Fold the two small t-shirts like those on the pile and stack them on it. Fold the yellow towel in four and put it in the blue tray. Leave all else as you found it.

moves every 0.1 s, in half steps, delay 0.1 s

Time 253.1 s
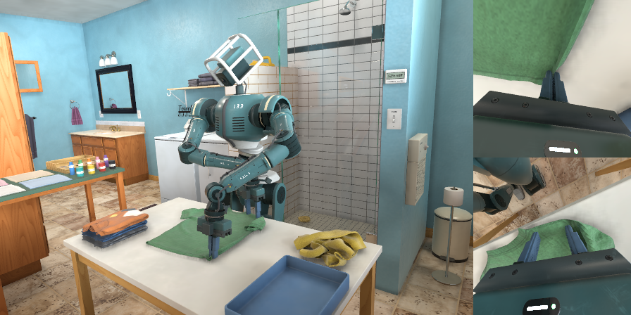C512 R511630577500600500564500423050e443562604 L473631494491599489584501445002e541544524

R513500512e508510503
R513500510e509512505
Re506510504
hold
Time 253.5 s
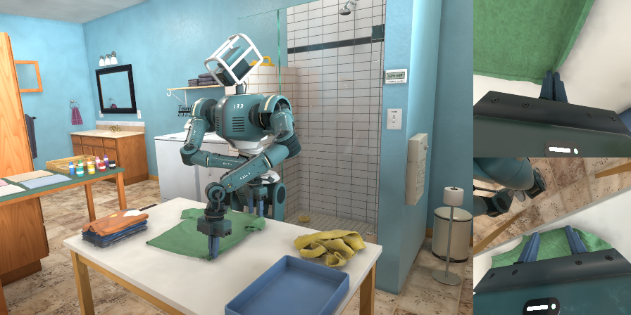C512 R514630579500600500564500423050e445564605 L473631494491599489583501445002e541544524

hold
hold
R500490500500500500497
R499478498500500500495
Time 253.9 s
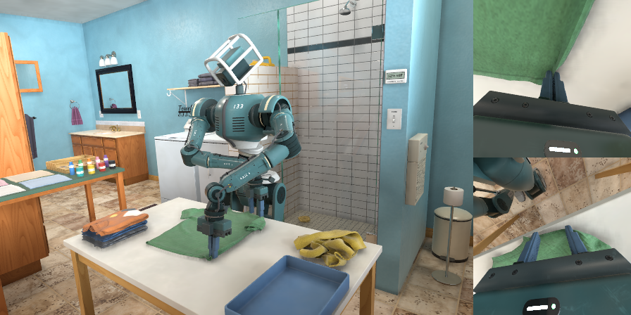C512 R515630580500600500564500423050e445564605 L473631494491599489583501445002e541544524

R497472499
R497470499
R497472497
R498480494500500500496
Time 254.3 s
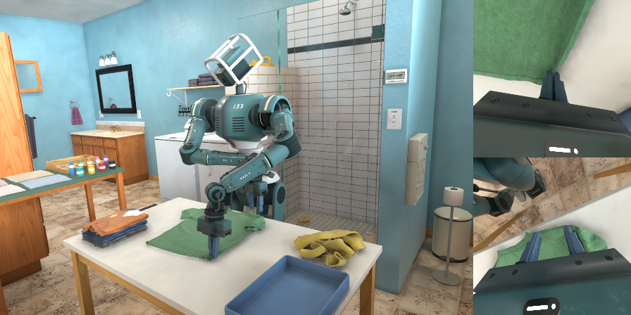C512 R514624579500600500564500423045e444562605 L473631494491599489584501445002e541544524

R496486489497504499500
R493490481494508496497
R487494468494510496500
R487496456494510496500
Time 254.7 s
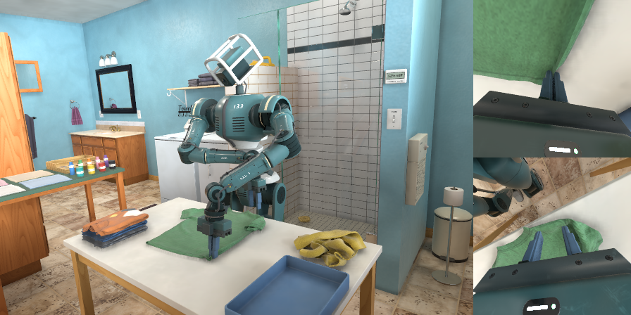C512 R513621576501600497561497421038e443561604 L473631494491599489584501445002e541544524

R484496444494510496500
R482496438492510497495e494488496
R480496435491510495500e496486495
R480496435493510494497e500490496
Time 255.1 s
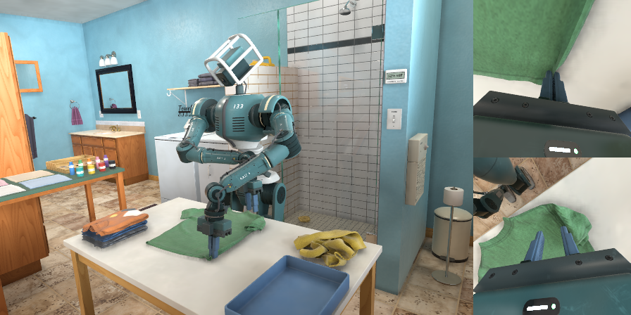C512 R510620564504600492554491416033e441560604 L473631494491599489584501445002e541544524

R481498437494510496500e502490495
R483498442492510497500e504492494
R484498450492510497500
R488498460494510496500
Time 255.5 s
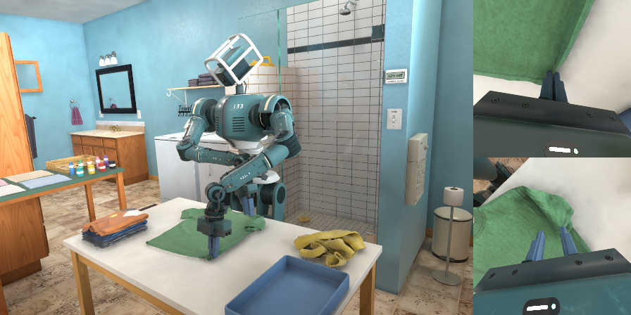C512 R506620551506599487547486413030e442558603 L473631494491599489583501445002e541544524

R493498477
R498500494497502499497
R500500500
hold
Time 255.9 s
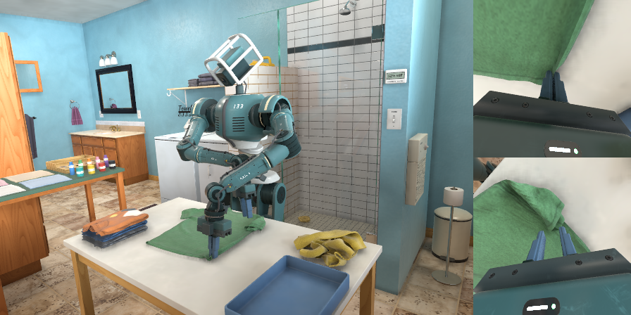C512 R504620547508598484544483412027e442557602 L473631494491599489583501445002e541544524

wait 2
R499500503 L498502501 B500501500
R495500504 L495502504 B500503500
R491500506 L491500506 B500505500
R488500509 L488500509 B500507500
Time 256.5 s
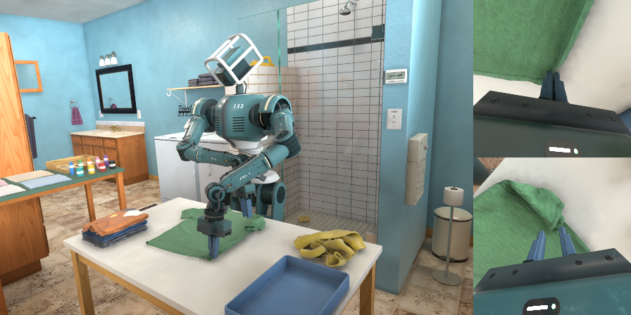C512 R504620547508598484544482412027e442558602 L473631494491599489584501445002e541544524

R486500512 L484500513 B500510500
R482500514 L481500516 B500512500
R481500516 L481502516e483496500 B500513500
R477500518 L479502517 B500514500
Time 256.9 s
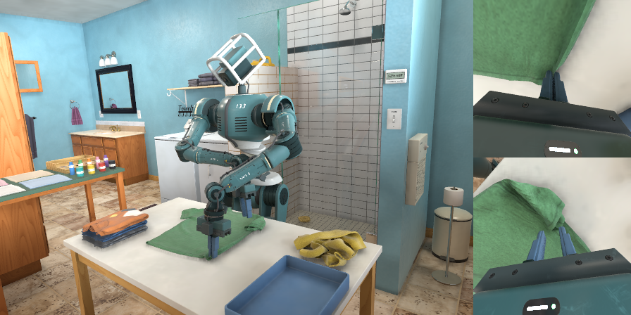C512 R504620547508598484544483412027e441558601 L473631494491599489583501445002e542544521

R475500519 L477500518 B500515500
R477500518 L477502518 B500516500
R480502519 L477502518 B500515500
R479500517 L479500517 B500514500
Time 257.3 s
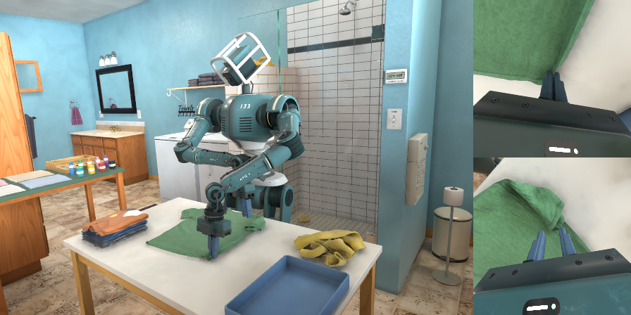C512 R504619547508598484544482412027e439559600 L473631494491599489583501445002e543544518

R479500517 L481500516 B500513500
R482500514 L483502516 B500511500
R486502512e483494507 L486502512 B500509500
R487500510 L488500509 B500508500
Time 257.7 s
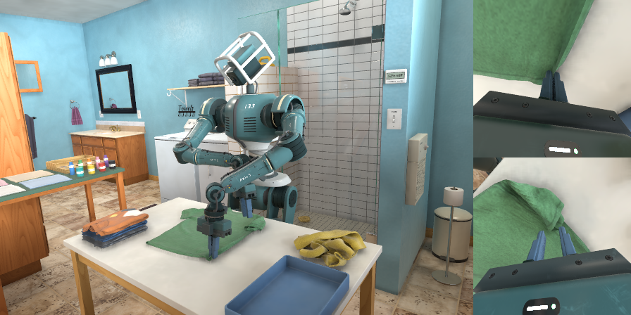C512 R505620547508598484544483412027e439559599 L473631494491599489584501445002e544545515

R492500507 L491500506 B500505500
hold
R498500501
hold
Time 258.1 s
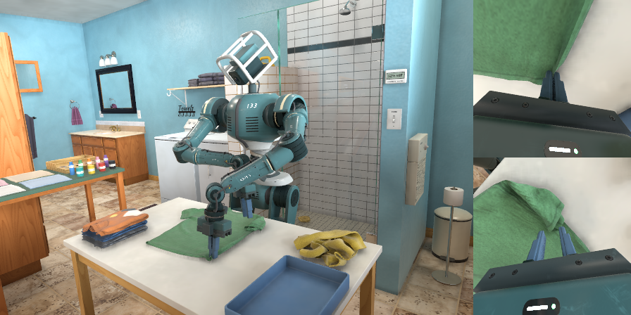C512 R505620547508598484544483412027e439559598 L473631494491599490584501445002e544545514

L500502500
hold
hold
R503510501509496505500 L500500500
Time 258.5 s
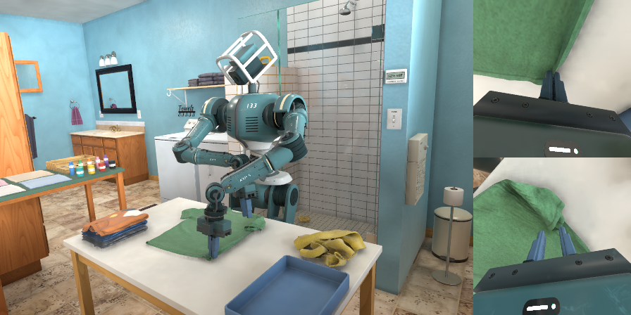C512 R504620547508598484544483412027e438559598 L473631494491599489584501445002e544545514

R507520501519490510500
R512526502524488512500
R510526503522488511500
R505524502516492509500
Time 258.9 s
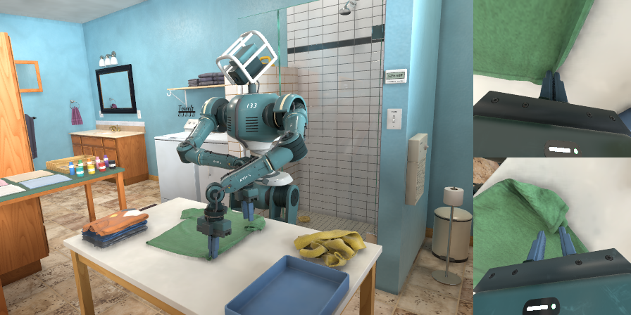C512 R505623547502600496550495413027e445558595 L473631494491599489584501445002e544545514

R503522501511496506500
R503520501507496506500
R500520500507496506500
R500518500509498505500
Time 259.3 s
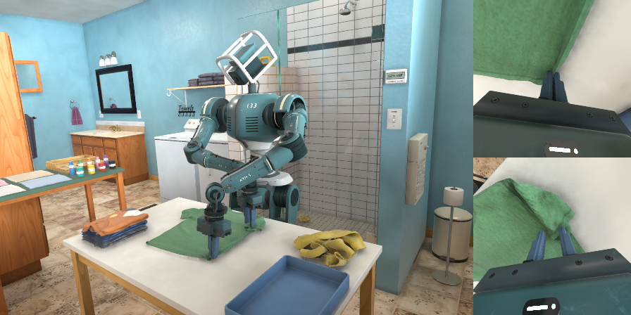C512 R506628548497600505554506416027e452559593 L473631494491599489584501445002e544545514

R500514500508498503500
R502508499
hold
hold
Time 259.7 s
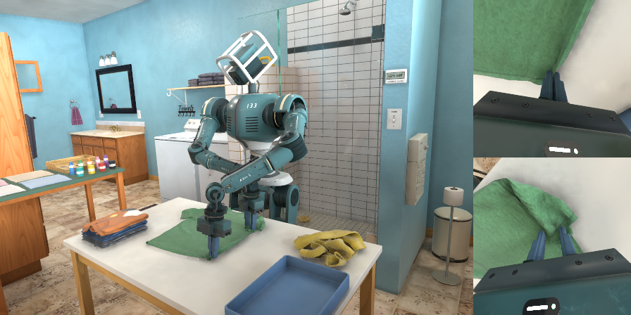C512 R506631548494599510555512417027e456560592 L473631494491599489584501445002e544545514

hold
R501502497501500502496
hold
R503502497500500500496
hold
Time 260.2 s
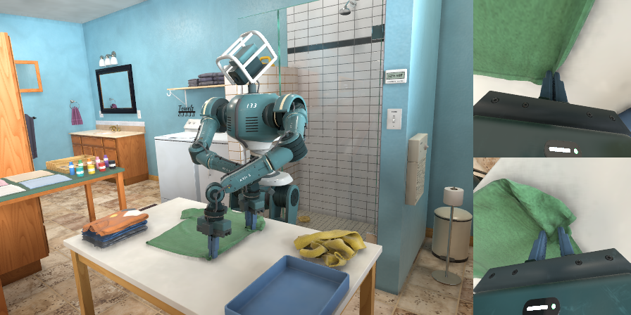C512 R507631547493599510555512417023e457560592 L473631494491599489584501445002e544545514

R501504497500500500497
R503504497
R503502497500500500497
R502502495
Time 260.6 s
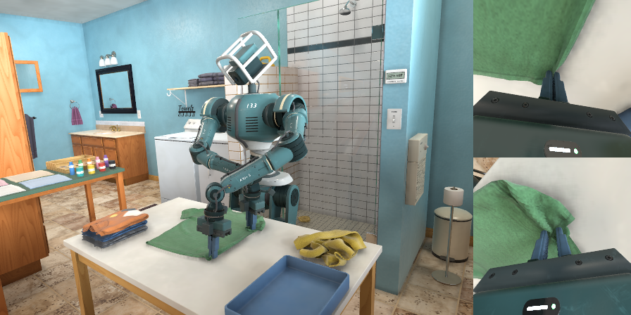C512 R507631547493599510555512417017e458560592 L473631494491599489584501445002e544545514

R504504494
hold
hold
hold
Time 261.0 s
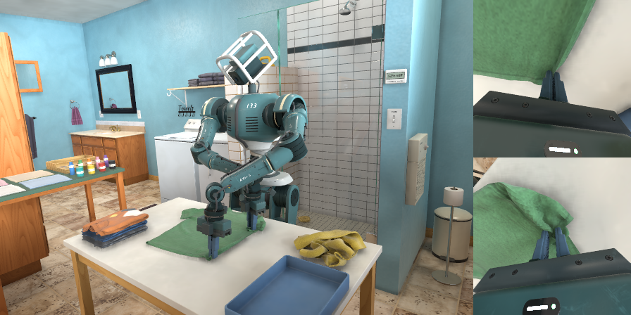C512 R508631546494599510555512417014e459560591 L473631494491599489584501445002e544545514

R499502498500500500493
R499502498500500500493
R500504500500500500495
hold
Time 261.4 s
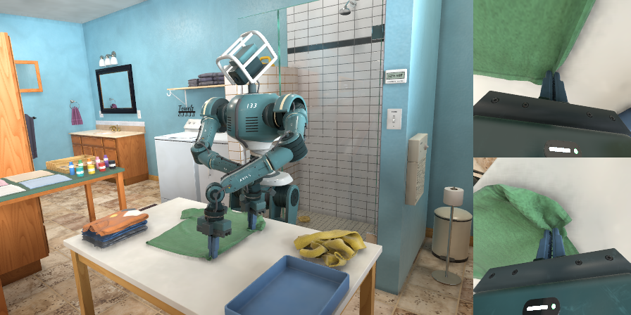C512 R508631545494599510555512417004e459560591 L473631494491599489584501445002e544545514

R498502501
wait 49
R498496501498502501500
R496486501496502500500
R497476503495502498500
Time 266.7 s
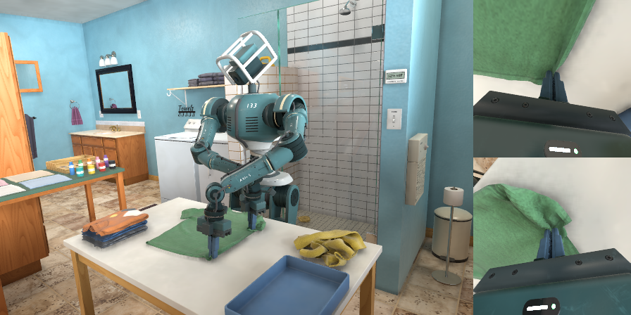C512 R508631546494599510555512417003e459560591 L473631494491599489584501445002e544545514

R497470503494502496500
R497470503494504496500e472486500
R497472503497504497500
R497480503497502497500
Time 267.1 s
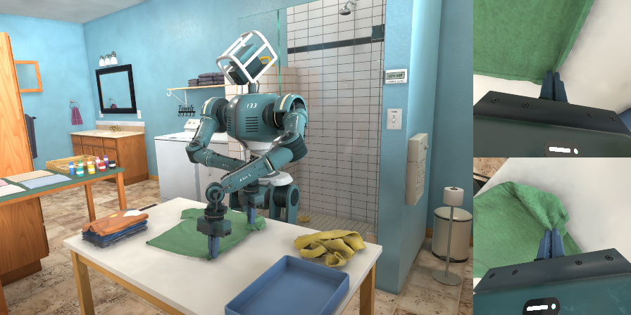C512 R507625546496600506553507416003e453558592 L473631494491599489584501445002e544545514

hold
hold
hold
hold
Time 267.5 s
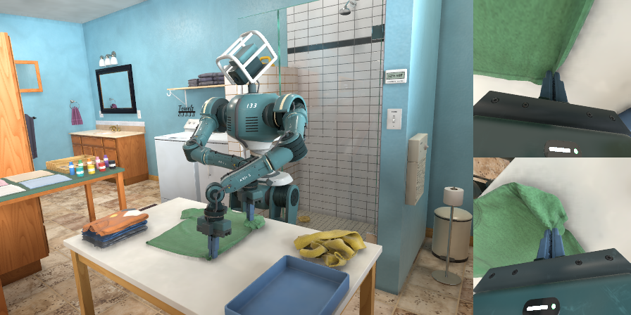C512 R507622547498600504552505415003e451557592 L473631494491599489584501445002e544545514

hold
R500490504497502499500 L498496501
R497480510495504498500 L498492501
R496474510494504496500 L496490501
R496470510494504496500 L496488501499500498500
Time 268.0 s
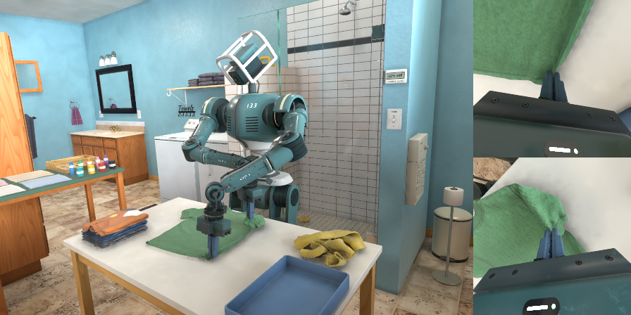C512 R507620548498600502551503414003e449556592 L473631494491599489583501445002e544545514

R496470512494504496500 L496486501
R494470513495504498500 L497486503
R493474514495504498500 L497488503
R490478513494504496500 L494488502497500499500
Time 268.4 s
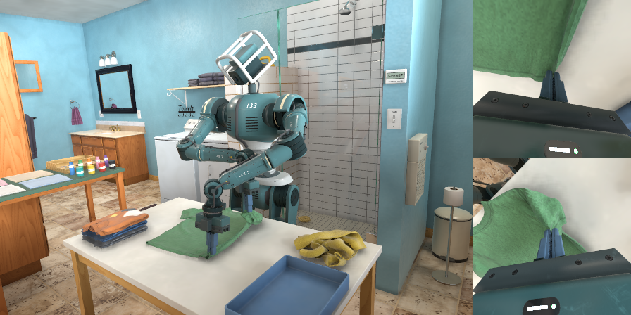C512 R506614550501600498549498413003e443555594 L472628495492599489583501445002e544543513

R484484515492504497500 L493486503496500495500
R483488516491506495500e465496516 L490486506495498493500
R480490519491508495500 L488488507495498493500
R476492520491508495500 L486488508494498491500
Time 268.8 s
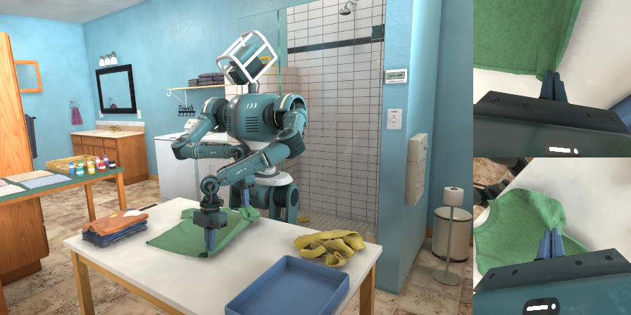C512 R503610553504600492546491412003e437554597 L470625495495599487584497445002e542542514

R473492524490506496500 L486486508494496491500
R471494525490506496500 L483488511494498491500
R471496525492508497500 L485492510495498493500
R472498522492508497500 L485496510495498493500
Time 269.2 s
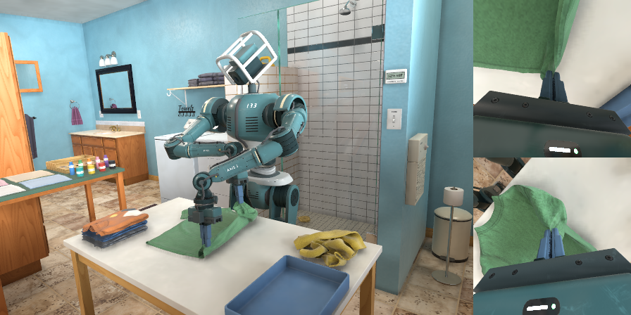C512 R497608558507599484541483410002e428555603 L467622497501599483584490447002e536540515

R472504522492506497500 L484498509494496491500
R472510522492508497500 L484502509494496490500
R470518521490508497500e468506539 L483504511494496490500
R471524520490508497500 L485506510494496490500
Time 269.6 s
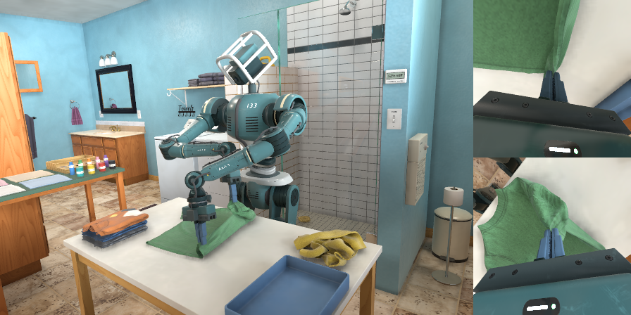C512 R491609563508597478535477409002e420557611 L464622499507597479585483450002e530541518

R470528521492508497500 L484506509494496490500
R471530518492508497500 L485508510494496490500
R474530515490508497500 L485508510494496490500
R477530513490508497500 L488508507494496490500
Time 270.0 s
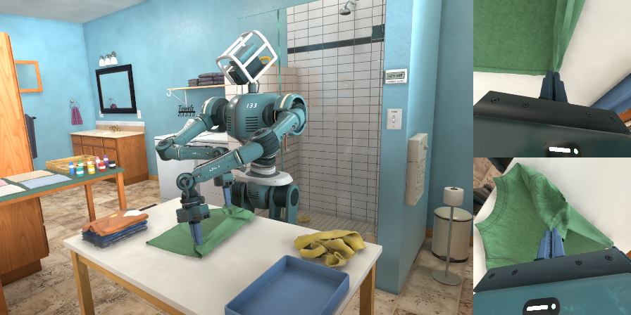C512 R485615567509595471529470409002e414559620 L460623502515596475585474453002e521542522

R478530511493508499500 L489508504494498491500
R480528510495506498500 L490508506494498491500
R484526509495504498500 L491510506495498493500
R487522505496504500500e494504517 L493508505495500493500
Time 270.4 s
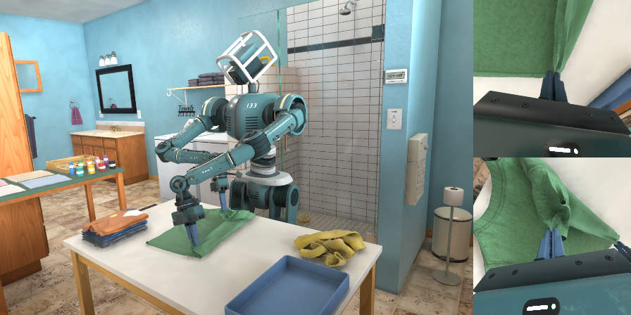C512 R480621570509593465523464410002e412563628 L458625503523593472584466456002e514544528

R493514503 L496504501
L498502501499500498500
hold
hold
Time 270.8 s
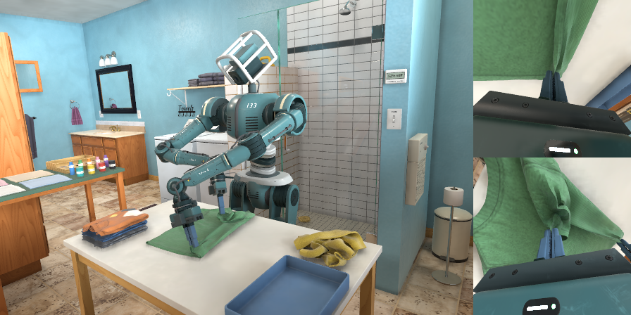C512 R478624571509593463522462410002e411564631 L457626504526592470582463457002e511546531

R499504507500502500500 L496504501
R497512514500506500500 L494508502
R495518519500508500500 L491512506
R495518519500506500500 L491512506
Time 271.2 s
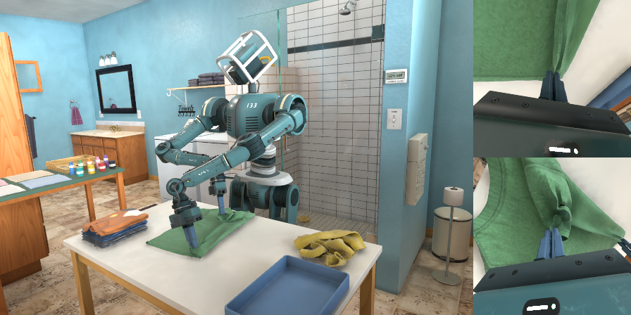C512 R478626572508593463520463410002e411565632 L456627504526592470582463457002e510546532

R495516519500506500500 L493512505
R495512515500506500506 L493508503500500500510
R497506510 L494502502500500500507
R499500507500502500509 L494500502500500500510
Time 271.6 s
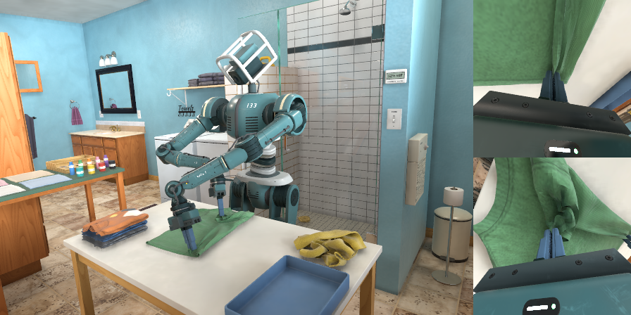C512 R477629576506593463516462409007e411567636 L455629505526592470583463457006e508548534

R499496507 L494496502
R498496505500500500508 L495496504500500500511
R499496503 L497496503
R501498502 L496498501
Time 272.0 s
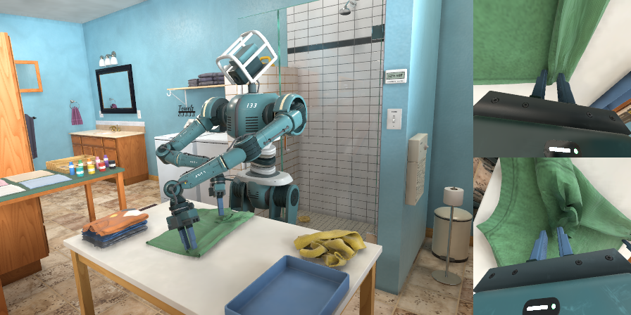C512 R477628578506593463515462409024e410567637 L454629505526592470582463457024e507548536

hold
R499500503
R500498506507498501500 L496498501502500506500
R501496513513494501500 L491496506506502510500
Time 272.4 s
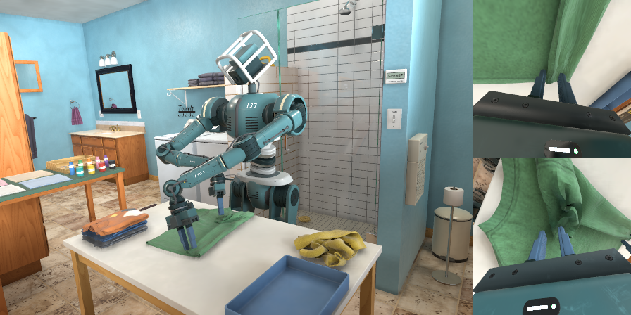C512 R477628578506593463515462409024e410567638 L453629506526592470582463457024e507548536

R501492519514492503500 L484494509508502514500
R500492526514494503500e495484487 L477494512508502514500
R496490527516494502500 L476490514507502512500
R489488526517492504500 L476488516507502512500e504486490
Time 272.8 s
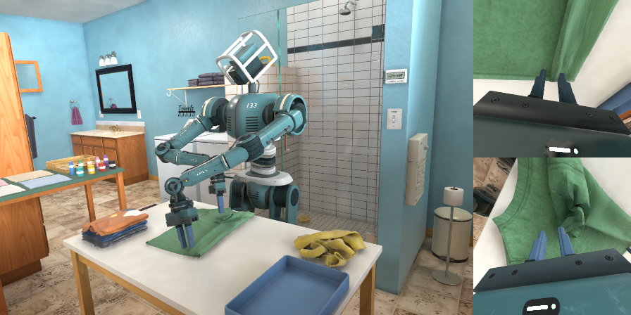C512 R477627582506596472520472406024e409564635 L450628507517595474585473455024e510547533

R479482523515482505500 L477486518507502512500
R470474521513472506503 L477480518508502514503
R461466520511468506500 L476472520510502513500
R453462523512468508500 L476468520509502512500
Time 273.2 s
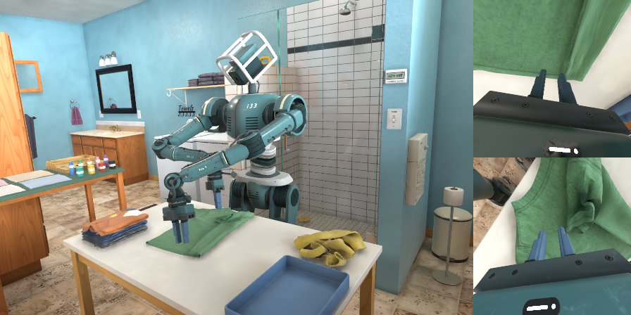C512 R473623587505599484533483407025e406558635 L445624511507598479586483452027e511544530

R450458525514468507500 L476466520507502512500
R451458522514468507500 L479466517507502512500
R456462520514466507500e480448510 L481470516507502512500
R465470516513468506500e485456506 L486476512506502510500
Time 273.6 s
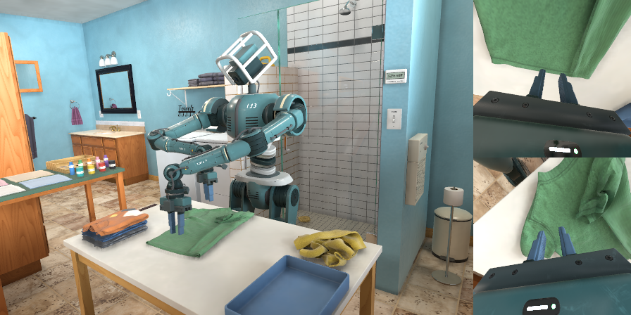C512 R462614592503600494554493416027e400548638 L440617515498599485587494450027e513541528

R480484510508482503500 L490486508
R493496503
hold
hold
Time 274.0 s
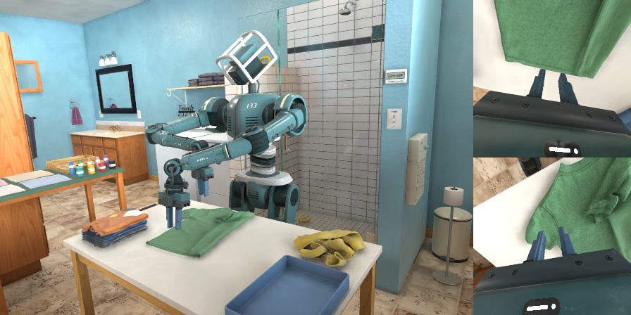C512 R457610594501600500566499425027e398542639 L438614517493599488586499449027e514540526

hold
B503495500
L500500500 B508486500
B512478500
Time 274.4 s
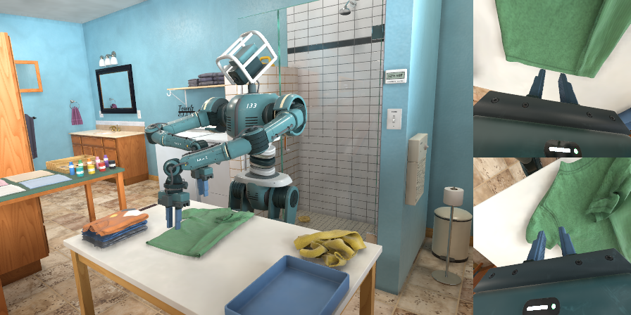C512 R456610594500600500566500425027e398542639 L437614517493599488586500449027e513540527

L496500501500500500500 B514475500
B514477500
B510484500
hold
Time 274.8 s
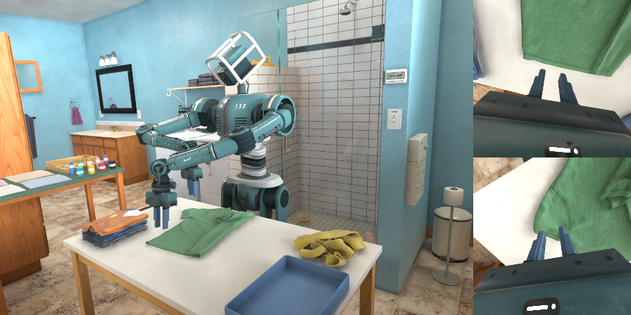C512 R444610596501600500566499425027e387542641 L425614519493599488586500449027e503540528

L502500499
hold
hold
hold
